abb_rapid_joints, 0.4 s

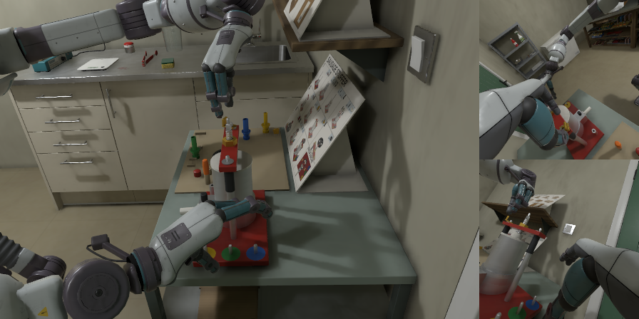R joints 86 67 -69 104 39 1 46, 823 -255 973, 54 51 -67, 63 28 72, 119, tips 21 -14 152, 30 130 154, 6 130 154. L joints 127 29 -85 73 126 -81 -61, 793 19 1124, 1 -1 -100, 27 96 -1, 24, tips 21 -27 154, 22 -89 155, 9 -55 93. Torso joints 408. Base. Camera 875 -734 1419, -6 86 -51, 100 4 -6
T_ROB_R: MoveAbsJ [85.6,67.3,-68.7,103.6,38.7,1.4,46.4], vmax, fine, tool0;
T_ROB_R: g_MoveTo 119.0;
T_ROB_R: Set_thumb [21.3,-13.7,151.9];
T_ROB_R: Set_index [29.9,129.7,153.6];
T_ROB_R: Set_middle [5.8,130.3,154.5];
T_ROB_L: MoveAbsJ [126.5,28.6,-84.6,73.0,125.7,-80.9,-60.7], vmax, fine, tool0;
T_ROB_L: g_MoveTo 24.0;
T_ROB_L: Set_thumb [21.0,-27.3,153.5];
T_ROB_L: Set_index [22.2,-88.7,155.0];
T_ROB_L: Set_middle [8.9,-54.6,92.9];
Set_torso [407.7];
Set_base [0.0,0.0,0.0];

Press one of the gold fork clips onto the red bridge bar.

T_ROB_R: MoveAbsJ [85.6,67.2,-68.8,103.6,38.8,1.5,46.4], vmax, fine, tool0;
T_ROB_R: Set_thumb [21.2,-13.5,151.9];
T_ROB_R: Set_index [30.0,129.5,153.6];
T_ROB_R: Set_middle [5.7,130.2,154.5];
T_ROB_L: MoveAbsJ [126.4,28.3,-84.7,72.9,125.3,-81.2,-61.1], vmax, fine, tool0;
T_ROB_L: g_MoveTo 24.2;
T_ROB_L: Set_thumb [21.2,-27.0,153.5];
T_ROB_L: Set_index [22.1,-88.9,155.0];
T_ROB_L: Set_middle [8.8,-54.6,92.9];
Set_base [0.1,0.1,0.0];
